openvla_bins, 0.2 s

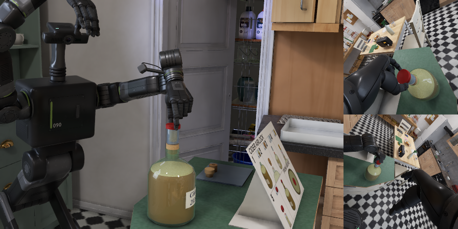R -279 -269 1334, -2 98 21, 68 17 -71, 96, tips 15 -12 123, 21 106 124, 4 106 125, -13 107 122, -28 104 102. L 7 30 1309, -2 98 21, -27 -21 94, 26, tips 16 -17 124, 15 -73 125, 7 -45 63, -10 -43 56, -22 -42 51. Base. Camera 627, 2 -98 -21

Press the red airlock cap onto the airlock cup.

128 128 128 128 128 128 255 128 128 128 128 128 128 128 128 128 128 128 128 128 128 128 128 128 128 128 128 128 73 128 138 130 127 119 130 128 128 128 128 128 128 128 128 128 128 128 128
